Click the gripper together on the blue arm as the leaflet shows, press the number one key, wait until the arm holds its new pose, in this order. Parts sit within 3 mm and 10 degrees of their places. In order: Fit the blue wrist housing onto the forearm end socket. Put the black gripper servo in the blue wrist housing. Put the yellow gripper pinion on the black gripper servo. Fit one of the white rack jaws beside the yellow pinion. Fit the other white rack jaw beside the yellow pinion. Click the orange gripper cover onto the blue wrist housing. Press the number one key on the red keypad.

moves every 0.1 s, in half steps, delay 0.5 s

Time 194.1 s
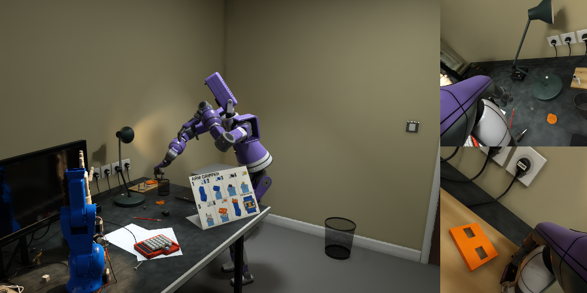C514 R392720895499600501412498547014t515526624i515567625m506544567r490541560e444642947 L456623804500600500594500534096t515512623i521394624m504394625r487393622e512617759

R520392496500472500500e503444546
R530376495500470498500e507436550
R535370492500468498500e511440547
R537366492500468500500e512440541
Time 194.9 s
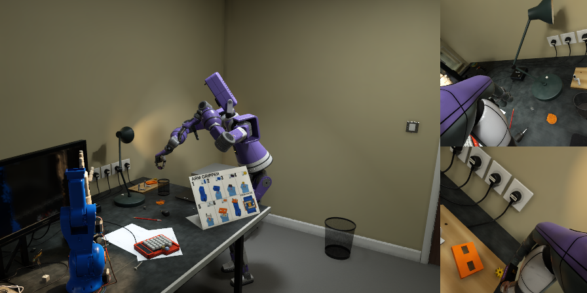C514 R396693894498600501405498531015t515526624i515567625m506545563r490542556e444630957 L456623804500600500594500534096t515512623i521394624m504394625r487393622e512617759

R539364492502468498500e509446513
R539362492502468498500
R539362490500468498500
R541362490500468498500
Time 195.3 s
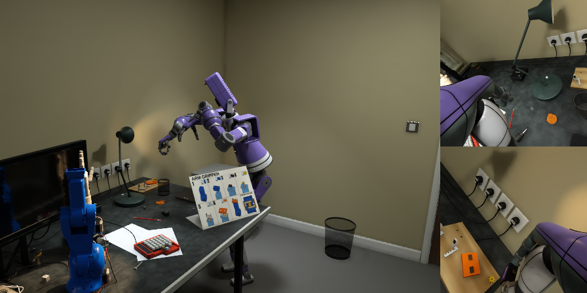C514 R404666893498600500400498510015t515526624i515567625m506545563r490543556e447618965 L456623804500600500594500534096t515512623i521394624m504394625r487393622e512617759

R541362490500468498500
R537370490500470498500e500442482
R533382490500470500500
R531398493500470500500
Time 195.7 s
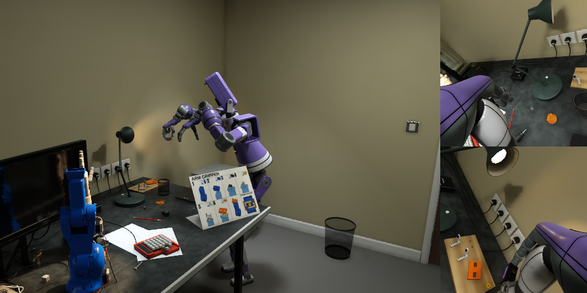C514 R413638891498600500401498487015t515526624i515567625m506545563r490543556e449607968 L456623804500600500594500534096t515512623i521394624m504394625r487393622e512617759

R524422495500472498500
R516442496500476498500
R510464497500482500500
hold
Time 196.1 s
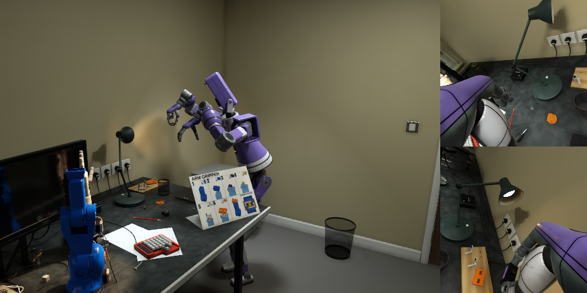C514 R421610889498600499406498466015t515526624i515567625m506545563r490543556e449597965 L456624804500600500594500534096t515512623i521394624m504394625r487393622e512617759

hold
hold
hold
hold
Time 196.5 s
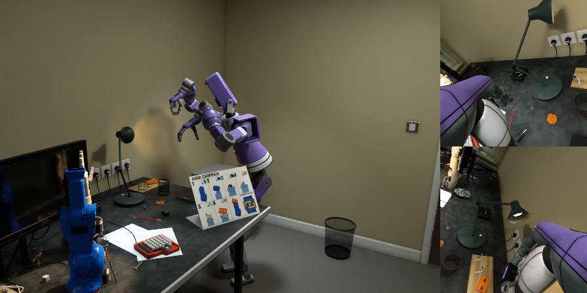C514 R426592888499600499415498448015t515526624i515567625m506545563r490543556e449590962 L456623804500600500594500534096t515512623i521394624m504394625r487393622e512617759

B498502501
B495505503
B491508506
B488512509
B484515511
B480518513
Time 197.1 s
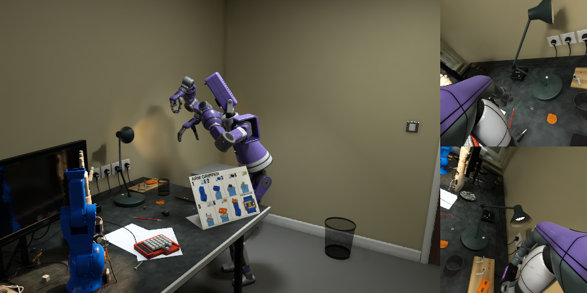C514 R427591888498600499417498445015t515526624i515567625m506545563r490543556e449589961 L456623804500600500594500534096t515512623i521394624m504394625r487393622e512617759

B477522515
B473525518
B471527520
B468529522
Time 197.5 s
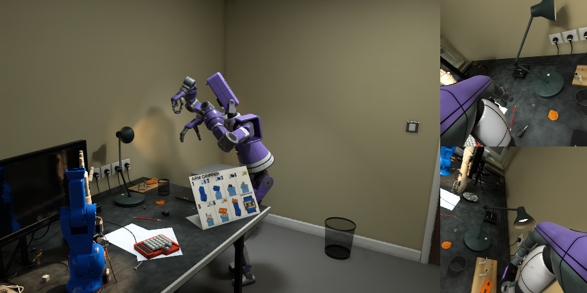C514 R430591885499600499418498443015t515526624i515567625m506545563r490543556e451589958 L461624801500600500593500536096t515512623i521394624m504394625r487393622e518617757

B466532523
B463534525
B461535526
B459537527
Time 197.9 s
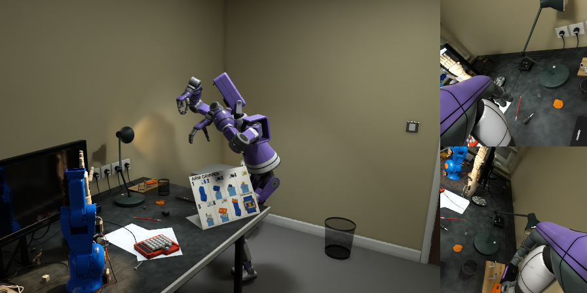C514 R442591875499600499420498440015t515526624i515567625m506545563r490543556e460589949 L476623792500600500592500540096t515512623i521394624m504394625r487393622e535617751

B458538528
B457539529
B457540529
R502498500 B457540529
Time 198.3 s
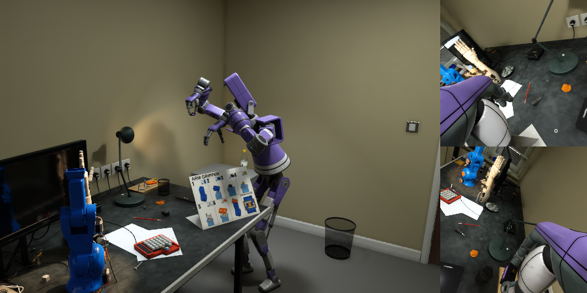C514 R460591861499600499424498435015t515526624i515567625m506545563r490543556e473589937 L500623781500600500589500546096t515512623i521394624m504394625r487393622e561617744

B456540529
B457539529
B458539528
B458539528
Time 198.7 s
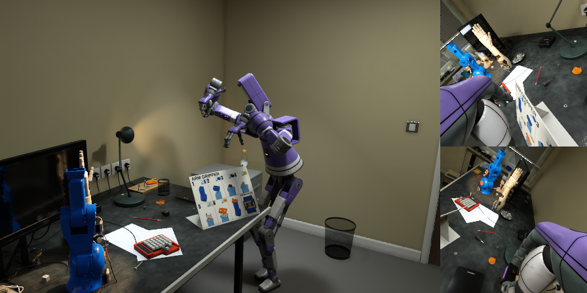C514 R484591846499600499430498429015t515526624i515567625m506545563r490543556e491589922 L530624769500600500585500553096t515512623i521394624m504394625r487393622e594617737

B459537527
B460536527
B463533525
B466531523
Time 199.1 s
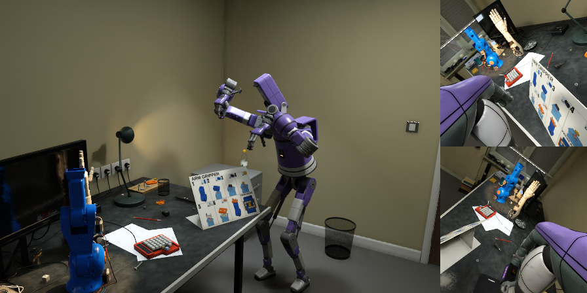C514 R510590832499600499436498423015t515526624i515567625m506545563r490543556e510589909 L562623760500600500580500560096t515512623i521394624m504394625r487393622e629617733

B468530522
B471528520
B474525518
B476522516
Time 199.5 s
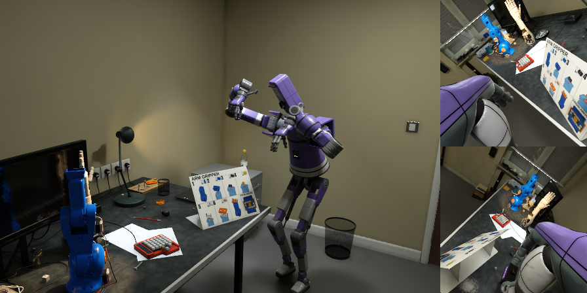C514 R536590821499600499442498418015t515526624i515567625m506545563r490543556e530589898 L594623753500600500575500566096t515512623i521394624m504394625r487393622e662617732

B479519513
B483516511
B487512509
B491509507
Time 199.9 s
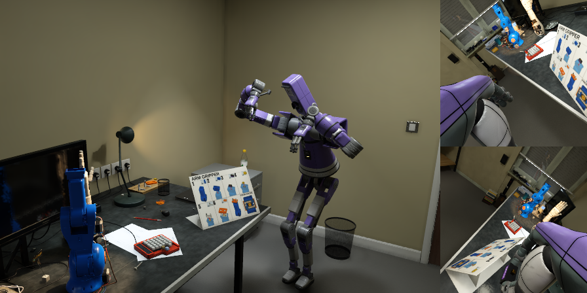C514 R557590814499600499448498415015t515526624i515567625m506545563r490543556e546589890 L619623750500600500571500571096t515512623i521394624m504394625r487393622e688617733

B494506504
hold
B501501500
B504502499
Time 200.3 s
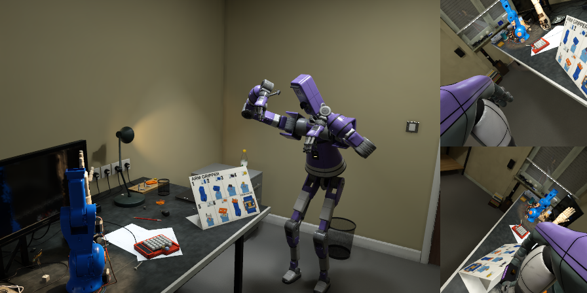C514 R571590810499600498451498413015t515526624i515567625m506545563r490543556e557589885 L635623749500600500568500573096t515512623i521394624m504394625r487393622e705617734

B506504498
B509506497
B511508496
B514510495
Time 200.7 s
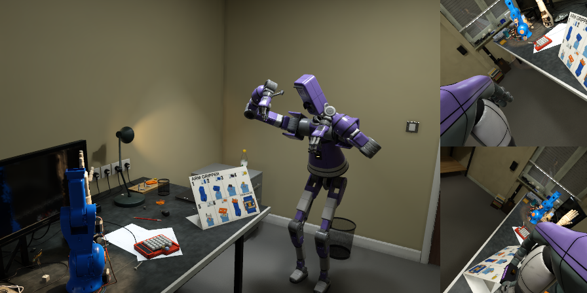C514 R575590809499600498452498412015t515526624i515567625m506545563r490543556e560589884 L641623748500600500567500574096t515512623i521394624m504394625r487393622e711617735

B516512494
B519514493
B521515492
B524516491
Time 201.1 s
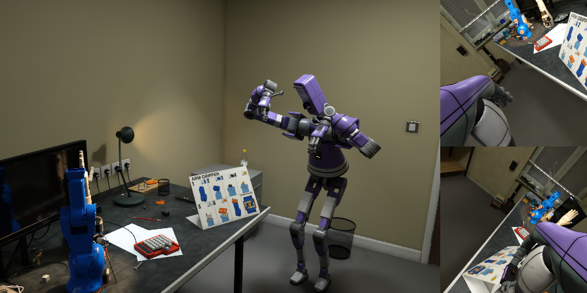C514 R574590807499600498452498412015t515526624i515567625m506545563r490543556e559589882 L639623746500600500567500574096t515512623i521394624m504394625r487393622e710617732

B526518490
B528520490
B530521489
B533523488
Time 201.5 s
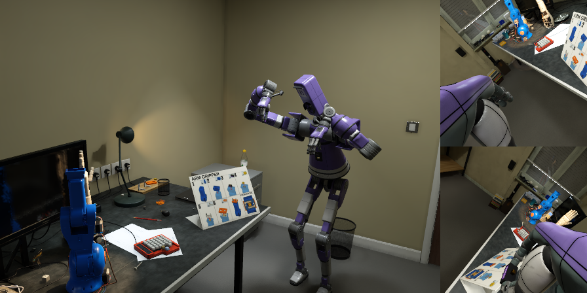C514 R572590801499600498451498413015t515526624i515567625m506545563r490543556e559589876 L637623738500600500569500573096t515512623i521394624m504394625r487393622e707617724

B534524487
B537526487
B538527486
B541528485
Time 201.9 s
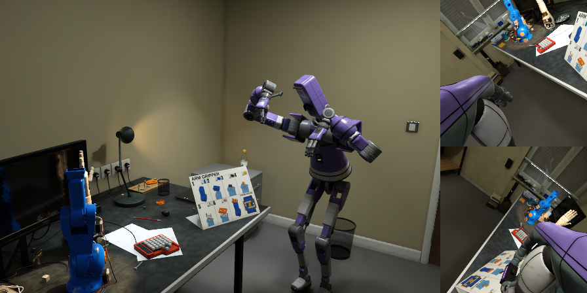C514 R569591791499600498448498415015t515526624i515567625m506545563r490543556e558589867 L632623727500600500571500571096t515512623i521394624m504394625r487393622e702617710

B542529485
B545531484
B547533483
B549533482
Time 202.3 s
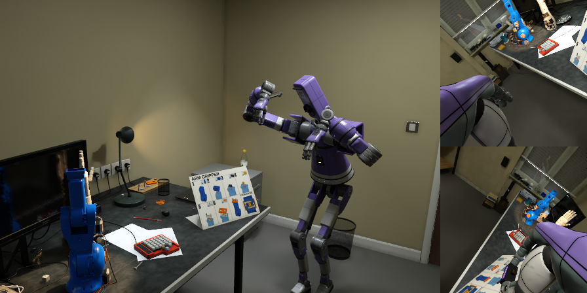C514 R565591778499600498445498416015t515526624i515567625m506545563r490543556e556589854 L625623712500600500573500568096t515512623i521394624m504394625r487393622e694617693

B550534482
B551535482
B551536481
B552536481
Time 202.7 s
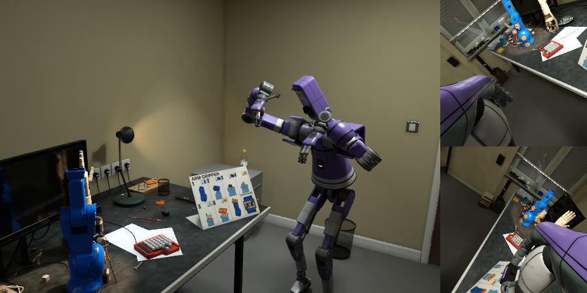C514 R558590762499600498441498419015t515526624i515567625m506545563r490543556e553589838 L616623694500600500576500565096t515512623i521394624m504394625r487393622e684617671

B555538480
B557539480
B558539479
B558539479
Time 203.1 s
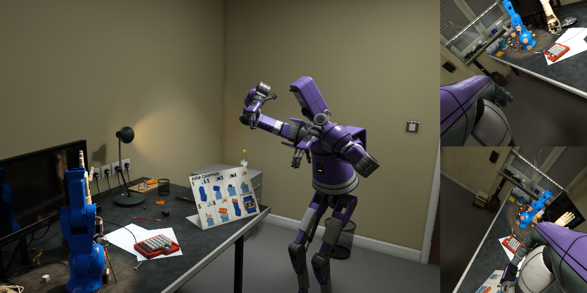C514 R550590744499600498437498422015t515526624i515567625m506545563r490543556e549589820 L603623672500600500579500561096t515512623i521394624m504394625r487393622e670617646

B558540479
B559541478
B560541478
B560541478
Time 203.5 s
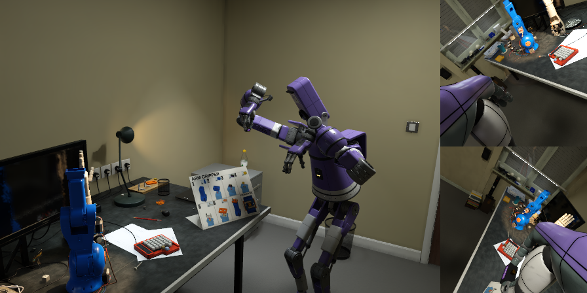C514 R540590724499600498433498426015t515526624i515567625m506545563r490543556e543589801 L589623650500600500583500556096t515512623i521394624m504394625r487393622e655617620

B560541478
B561541478
B562542478
Rt501510498i501492499r499501500 B562543478
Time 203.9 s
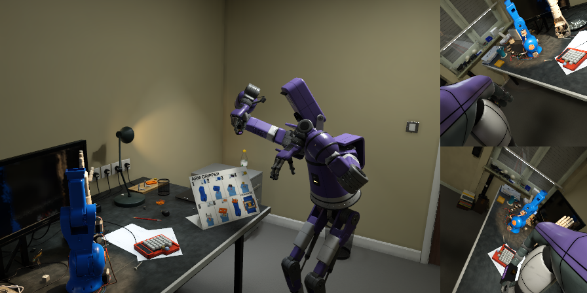C514 R528590704499600499428498430015t515526624i515567625m506545563r490543556e536589780 L572623626500600500586500551096t515512623i521394624m504394625r487393622e636617593

B561542478
B561542478
B560541478
B561542478
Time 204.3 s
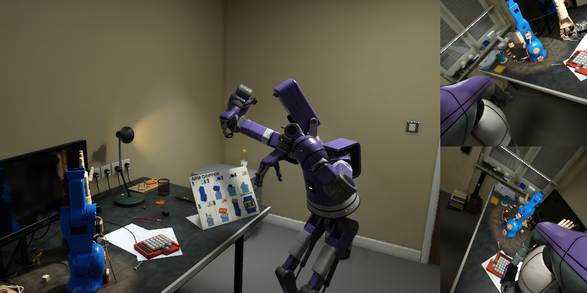C514 R514590684498600499424498435015t515526624i515567625m506545563r490543556e527589759 L554623604500600500589500546096t515512623i521394624m504394625r487393622e615617566

B559540478
B560540478
B559540478
B559541479
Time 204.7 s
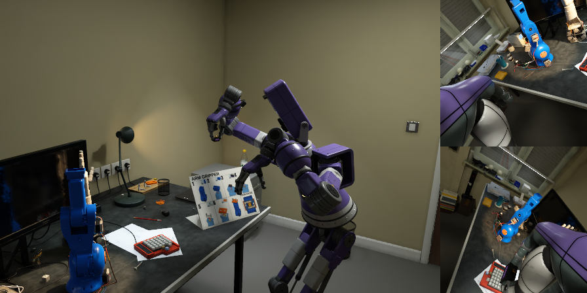C514 R499591664499600499420498440014t515527624i515568626m506545563r489543556e516589739 L533624581500600500592500540096t515512623i521394624m504394625r487393622e592617541

B557540480
B556539480
B554537480
B555537480
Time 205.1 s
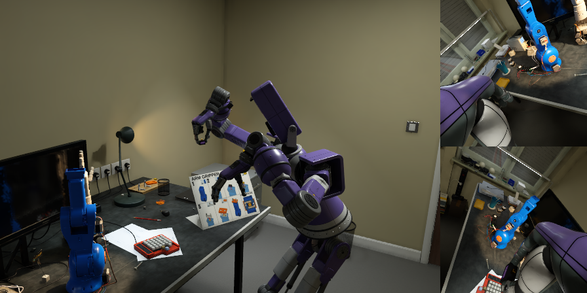C514 R483590646498600499417498445014t515527624i515568626m506545563r489543556e505589720 L512623562500600500594500534096t515512623i521394624m504394625r487393622e567617517

B552535481
B551535481
Rt501508498i501490497 B549534482
B548533483
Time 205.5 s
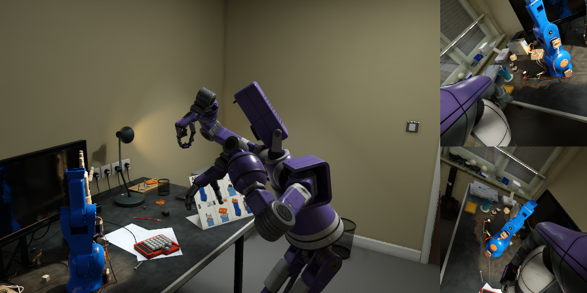C514 R466591629498600499413498450014t515527624i515568626m506545563r489543556e493589702 L490624543500600500596500528096t515512623i521394624m504394625r487393622e543617496

B547532483
B545532484
B543530485
B541529485
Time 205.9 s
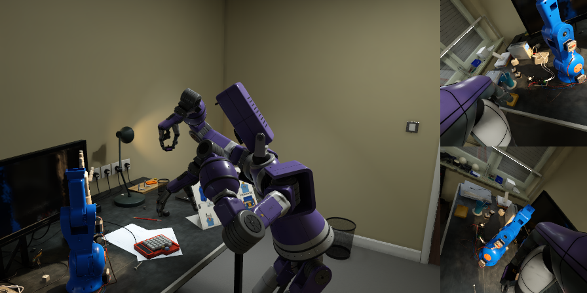C514 R449591615498600499411498455014t515527624i515568626m506545563r489543556e480589686 L468624528500600500597500523096t515512623i521394624m504394625r487393622e519617477

B540527485
B537525486
B535524487
B533523488
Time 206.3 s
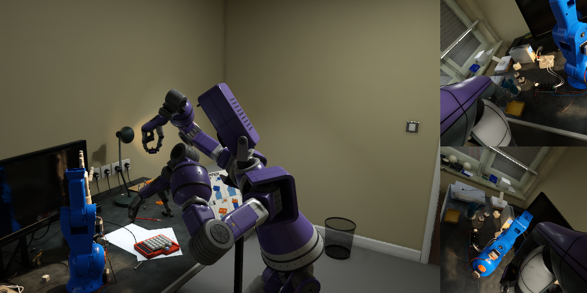C514 R435591604498600499409498460014t516526624i515567625m506545563r489543556e469589673 L449624516500600500598500518096t515512623i521394624m504394625r487393622e497617462

B530522489
B528520490
B526518491
B524516492
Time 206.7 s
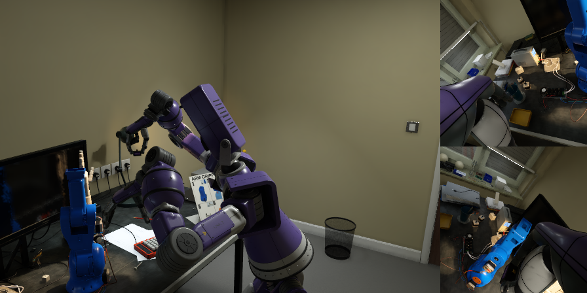C514 R422591595498600499407498463014t516526624i515567625m506545563r489543556e459589662 L433624506500600500599500514096t515512623i521394624m504394625r487393622e478617451

B522515492
B519514493
Rt499509498i501492498 B516512494
B514510495
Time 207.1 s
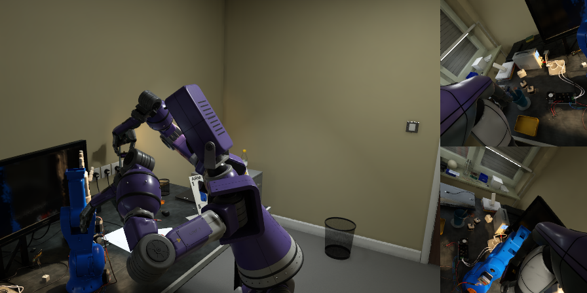C514 R411590588498600499406498466014t516526624i515567625m506545563r489543556e450589653 L419623498500600500599500510096t515512623i521394624m504394625r487393622e463617442

B512508495
B509506496
B506505498
B504503499
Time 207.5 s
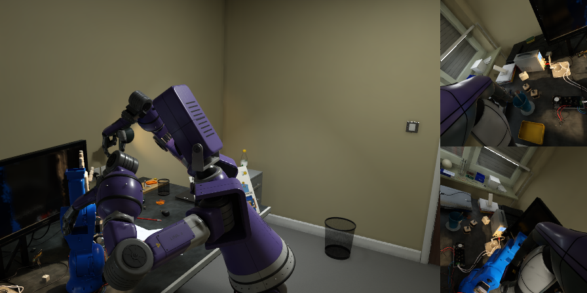C514 R403591583498600499405498469014t516526624i515567625m506545563r489543556e444589648 L409624494500600500600500508096t515512623i521394624m504394625r487393622e452617436

hold
hold
hold
hold
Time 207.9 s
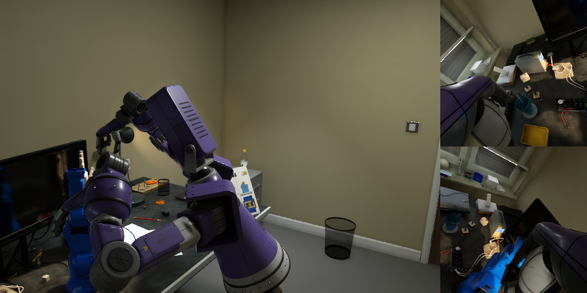C514 R399591580498600499405498470014t514527624i515567625m506545563r489543556e441589645 L404624491500600500600500507096t515512623i521394624m504394625r487393622e446617433

hold
hold
hold
hold
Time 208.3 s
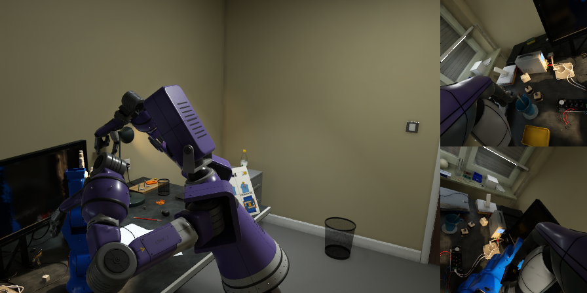C514 R398591580498600499405498470014t514527624i515567625m506545563r489543556e440589644 L403623491500600500600500507096t515512623i521394624m504394625r487393622e445617432

R494500500
R485502500t502509498
R467504498
R452506498500502500500
R432508498
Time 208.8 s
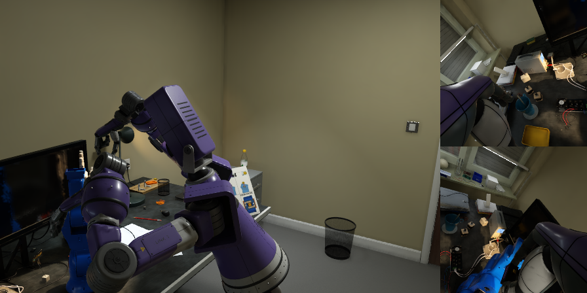C514 R399590580498600499405498470014t514527624i515567625m506545563r489543556e440589644 L403623491500600500600500507096t515512623i521394624m504394625r487393622e445617432

R417510497
R409512499501502502500
R409514499
R428522499501502502500e481504480
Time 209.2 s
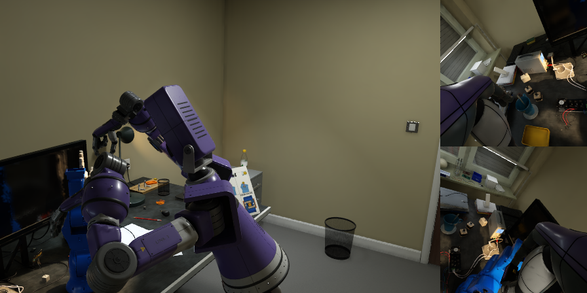C514 R395591580498600499405498470014t515527624i515567625m506545563r489543556e439589643 L403623491500600500600500507096t515512623i521394624m504394625r487393622e445617432

R450530499
R474528500
R489522500
hold
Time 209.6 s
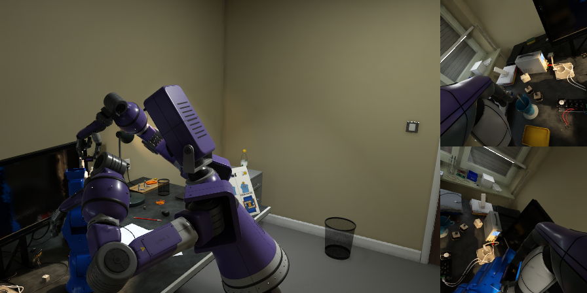C514 R379593579499600500404499471014t515527624i515567625m506545563r489543556e433591638 L403623491500600500600500507096t515512623i521394624m504394625r487393622e445617432

hold
hold
R500502500
R500506500
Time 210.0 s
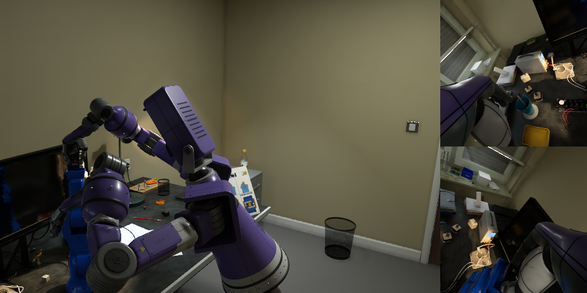C514 R368598579499600500404499472014t515527624i515567625m506545563r489543556e430592635 L403623491500600500600500507096t515512623i521394624m504394625r487393622e445617432

R502508499t500509498
R502510499499500498500
R503508501
R503508501
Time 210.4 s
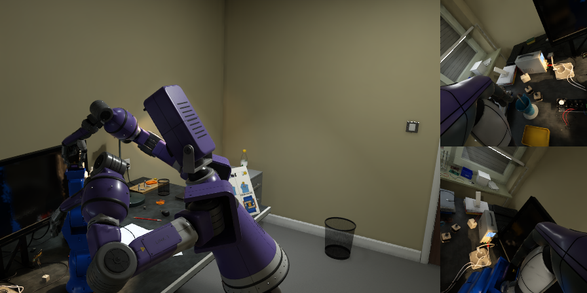C514 R368599579498600500404498472014t515527624i515567625m506545563r489543556e430593635 L403623491500600500600500507096t515512623i521394624m504394625r487393622e445617432

R502508499500498500500
R500508500
R500508500
R500506500
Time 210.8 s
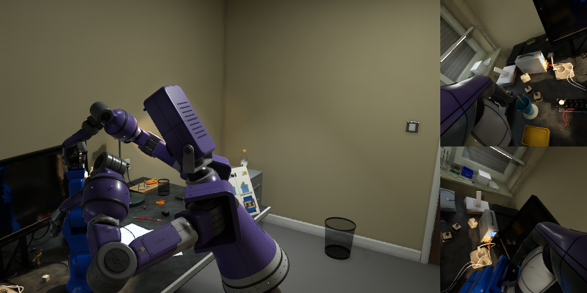C514 R368601579499600500404499472014t515527624i515567625m506545563r489543556e430594636 L403623491500600500600500507096t515512623i521394624m504394625r487393622e445617432

R500506500
R500506500
R500506500
hold
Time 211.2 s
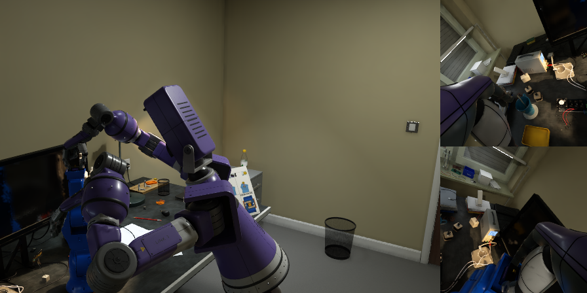C514 R368603579499600500404499471014t515527624i515567625m506545563r489543556e430595637 L403623491500600500600500507096t515512623i521394624m504394625r487393622e445617432

hold
hold
Rt500505499i501496499
Rt499500500i500499500
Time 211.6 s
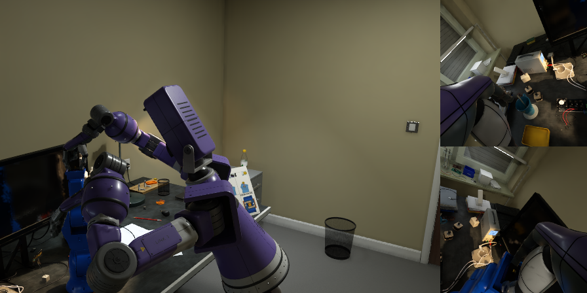C514 R368604579499600500404499471014t515527624i515567625m506545563r489543556e431596637 L403623491500600500600500507096t515512623i521394624m504394625r487393622e445617432

Rt500499500i500501500
Rt500498500i500501500
Rt500498500i500502500
Rt500497500i500502500
hold
R500500500t501497500
